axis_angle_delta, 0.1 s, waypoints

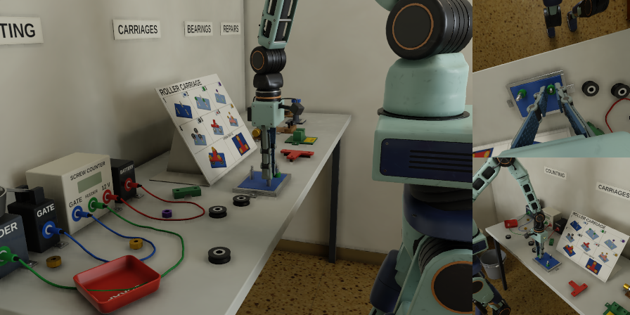R 375 -215 859, 0 0 -100, 0 100 0, 20. Base. Camera 68 826 1206, 34 -90 -28, -94 -35 -3

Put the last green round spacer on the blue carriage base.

position: -0.1 0.1 -1.3; gripper: 1.2
base: 0.0 0.0 0.0
